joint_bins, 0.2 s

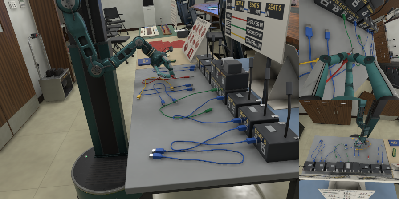R joints -103 4 116 -11 -75 106, 111 451 108, 66 51 -55, 75 -52 42, 4, tips 0 -14 152, 3 2 147, -13 7 152. Torso joints 648. Base. Camera 1254 387 508, -90 -5 -43, -1 99 -10

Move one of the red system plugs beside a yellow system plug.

128 122 135 107 120 153 0 128 128 128 128 128 128 128 128 128 128 128 128 128
